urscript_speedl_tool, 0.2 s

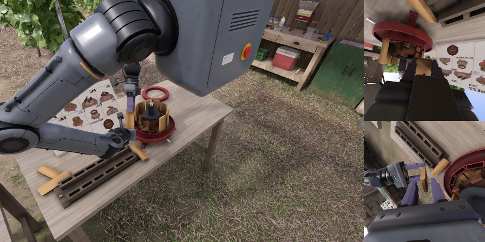R -211 581 769, 2 80 -61, -3 61 80, 34. L -210 668 697, -3 59 81, -100 0 -4, 39. Base. Camera 1610, 5 63 77, 100 -8 0

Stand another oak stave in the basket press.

speedl(in_tool([-0.003, 0.001, 0.050, 0.01, -0.01, 0.00]), a=5) # right
rq_move(255) # right
speedl(in_tool([0.000, 0.000, 0.000, 0.00, 0.00, 0.00]), a=5) # left
rq_move(255) # left
set_base([0.000, 0.000, 0.00])
